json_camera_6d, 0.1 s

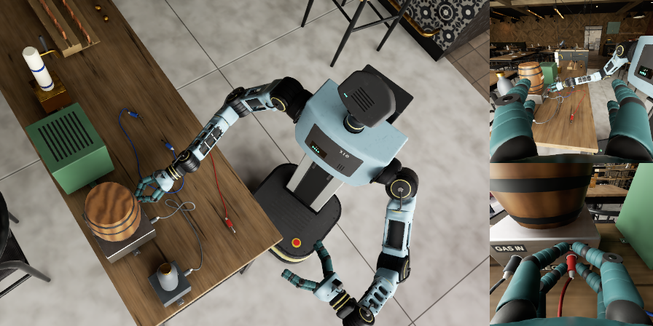R -387 123 1663, -81 59 1, -57 -78 27, 3, tips 18 -10 131, 19 9 130, -19 14 132, -19 -13 132. L 169 283 1299, -66 -70 29, 75 -56 35, 112, tips 19 66 131, 19 -66 131, -19 -66 131, -19 66 131. Base. Camera 1683, 12 -39 -91
{"right": {"position": [-0.387, 0.123, 1.663], "rotation": [-0.160, -0.212, -0.964, -0.567, -0.780, 0.265], "gripper": 0.003, "thumb": [0.018, -0.010, 0.131], "index": [0.019, 0.009, 0.130], "middle": [-0.019, 0.014, 0.132], "ring": [-0.019, -0.013, 0.132]}, "left": {"position": [0.169, 0.283, 1.299], "rotation": [0.084, -0.450, -0.889, 0.749, -0.560, 0.354], "gripper": 0.112, "thumb": [0.019, 0.066, 0.131], "index": [0.019, -0.066, 0.131], "middle": [-0.019, -0.066, 0.131], "ring": [-0.019, 0.066, 0.131]}, "base": [0.000, 0.000, 0.000]}

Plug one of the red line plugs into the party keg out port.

{"right": {"position": [-0.392, 0.127, 1.663], "rotation": [-0.114, -0.244, -0.963, -0.560, -0.785, 0.265], "gripper": 0.000, "thumb": [0.018, -0.002, 0.127], "index": [0.019, -0.004, 0.124], "middle": [-0.019, -0.004, 0.124], "ring": [-0.019, 0.004, 0.124]}, "left": {"position": [0.168, 0.284, 1.299], "rotation": [0.084, -0.449, -0.889, 0.748, -0.561, 0.354], "gripper": 0.112, "thumb": [0.019, 0.066, 0.131], "index": [0.019, -0.066, 0.131], "middle": [-0.019, -0.066, 0.131], "ring": [-0.019, 0.066, 0.131]}, "base": [0.000, 0.000, 0.000]}
